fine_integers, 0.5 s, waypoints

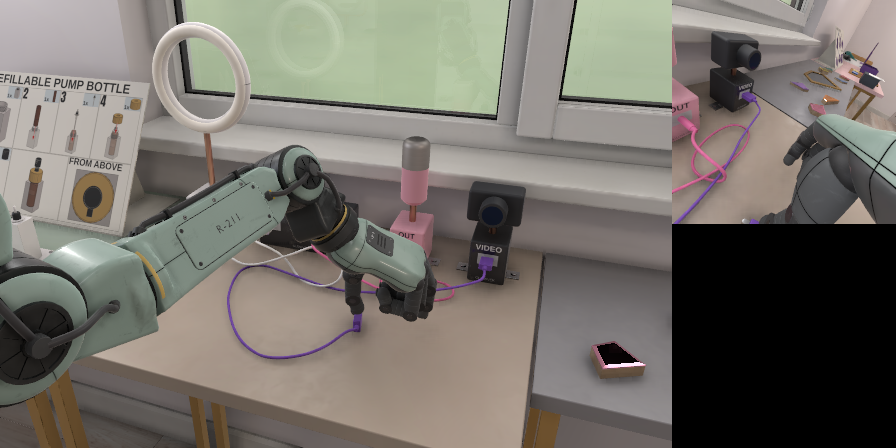R 515 338 44, 8 24 -97, 95 -32 0, 48, tips 19 10 149, 20 102 150, 8 52 90, -13 49 80. Base. Camera 313 -322 514, 17 88 -44, 98 -19 -1
51458,33802,4388,-24169,-17321,-3116,4769,1922,1042,14882,1973,10205,14988,802,5237,8959,-1342,4856,7962,0,0,0

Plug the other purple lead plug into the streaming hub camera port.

51286,33883,3354,-24086,-17421,-3132,4775,1999,1073,14883,1958,10251,15055,803,5238,8970,-1343,4874,8022,-4,0,3
